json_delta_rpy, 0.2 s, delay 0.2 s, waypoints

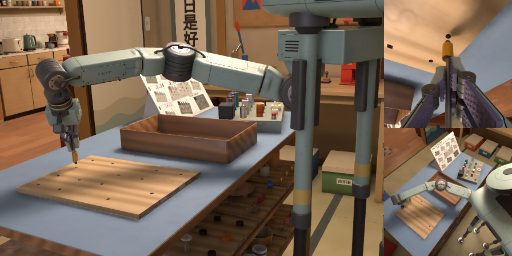R 631 527 92, 39 -30 -87, 61 79 0, 5. Base. Camera -557 1004 439, 77 -59 -25, -62 -78 -4

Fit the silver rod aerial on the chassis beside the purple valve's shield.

{"arm": {"position": {"x": 25.3, "y": -114.6, "z": 45.7}, "rotation": {"roll": -0.1, "pitch": 0.0, "yaw": 0.0}, "grip": 0.00}, "base": {"forward": -0.1, "left": -0.2, "turn_left": 0.0}}
